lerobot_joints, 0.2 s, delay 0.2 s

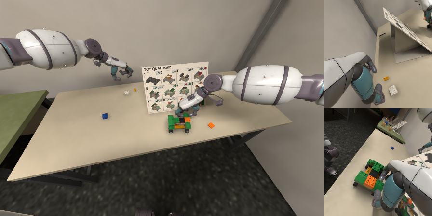R joints 118 47 -111 106 113 -46 -52, 616 -95 59, -4 -6 -100, -12 99 -5, 14, tips 25 33 133, 26 81 135, 9 55 79. L joints 126 54 -115 78 126 -43 -47, 843 352 136, 1 0 -100, -60 80 -1, 25, tips 24 -26 133, 25 -90 135, 9 -54 92. Torso joints 420. Base. Head 6 51. Camera 218 8 606, 63 7 -77, 11 -99 0
{"right_j1.pos": 118.1, "right_j2.pos": 46.8, "right_j3.pos": -111.1, "right_j4.pos": 106.3, "right_j5.pos": 113.1, "right_j6.pos": -46.1, "right_j7.pos": -52.0, "right_grip.pos": 12, "right_thumb_x.pos": 24.8, "right_thumb_y.pos": 33.2, "right_thumb_z.pos": 133.3, "right_index_x.pos": 26.1, "right_index_y.pos": 81.2, "right_index_z.pos": 134.8, "right_middle_x.pos": 9.0, "right_middle_y.pos": 54.6, "right_middle_z.pos": 78.8, "left_j1.pos": 126.2, "left_j2.pos": 54.1, "left_j3.pos": -115.1, "left_j4.pos": 78.0, "left_j5.pos": 126.2, "left_j6.pos": -42.6, "left_j7.pos": -47.4, "left_grip.pos": 21, "left_thumb_x.pos": 24.2, "left_thumb_y.pos": -26.4, "left_thumb_z.pos": 133.1, "left_index_x.pos": 24.7, "left_index_y.pos": -90.3, "left_index_z.pos": 135.2, "left_middle_x.pos": 9.0, "left_middle_y.pos": -53.8, "left_middle_z.pos": 92.3, "t1.pos": 419.6, "forward.pos": 0.0, "left.pos": 0.0, "turn_left.pos": 0.0, "pan.pos": 6.3, "tilt.pos": 50.7}

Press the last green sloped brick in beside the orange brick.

{"right_j1.pos": 119.0, "right_j2.pos": 47.3, "right_j3.pos": -110.3, "right_j4.pos": 107.0, "right_j5.pos": 113.4, "right_j6.pos": -47.3, "right_j7.pos": -51.3, "right_grip.pos": 19, "right_thumb_x.pos": 24.7, "right_thumb_y.pos": 28.5, "right_thumb_z.pos": 133.3, "right_index_x.pos": 24.9, "right_index_y.pos": 87.8, "right_index_z.pos": 134.8, "right_middle_x.pos": 9.0, "right_middle_y.pos": 53.6, "right_middle_z.pos": 85.8, "left_j1.pos": 126.2, "left_j2.pos": 54.1, "left_j3.pos": -115.1, "left_j4.pos": 78.0, "left_j5.pos": 126.2, "left_j6.pos": -42.6, "left_j7.pos": -47.4, "left_grip.pos": 21, "left_thumb_x.pos": 24.2, "left_thumb_y.pos": -26.2, "left_thumb_z.pos": 133.1, "left_index_x.pos": 24.3, "left_index_y.pos": -89.9, "left_index_z.pos": 135.1, "left_middle_x.pos": 9.0, "left_middle_y.pos": -54.2, "left_middle_z.pos": 92.0, "t1.pos": 419.6, "forward.pos": 0.0, "left.pos": 0.0, "turn_left.pos": 0.0, "pan.pos": 6.2, "tilt.pos": 50.7}
